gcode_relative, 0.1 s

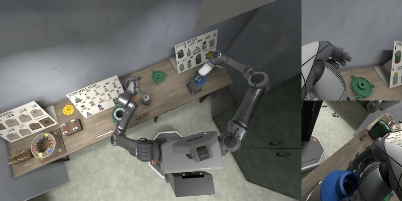R 612 -235 221, -1 -1 -100, -53 85 -1, 47, tips 13 16 134, 27 78 135, 7 80 135, -11 44 67. L 555 241 291, 19 -74 -64, -97 -26 1, 104, tips 8 15 130, 25 -117 132, 7 -117 133, -12 -118 128. Base. Camera 97 201 1436, 28 -1 -96, -7 -100 -1

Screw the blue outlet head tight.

T1 G91 G1 X0.0 Y0.0 Z0.0 A-0.1 B0.1 C-11.6 S31.6
T1 M100 (ring) 0.0 1.0 -1.8
